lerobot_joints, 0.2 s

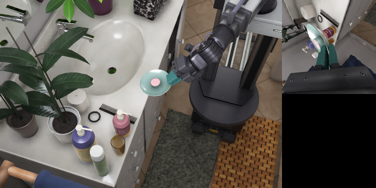R joints 17 24 24 -35 -62 149, 534 -241 237, 30 -62 -72, -28 67 -69, 6. Torso joints 679. Base. Camera 1242 -103 1257, -51 -19 -84, -31 95 -2
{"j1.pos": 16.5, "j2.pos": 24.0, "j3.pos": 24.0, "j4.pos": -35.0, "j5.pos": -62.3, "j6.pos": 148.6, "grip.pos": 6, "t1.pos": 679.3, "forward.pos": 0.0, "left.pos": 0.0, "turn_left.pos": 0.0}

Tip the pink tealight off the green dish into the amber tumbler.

{"j1.pos": 11.6, "j2.pos": 48.3, "j3.pos": 48.3, "j4.pos": -35.9, "j5.pos": -66.7, "j6.pos": 153.6, "grip.pos": 0, "t1.pos": 679.3, "forward.pos": -0.1, "left.pos": 0.0, "turn_left.pos": 0.0}
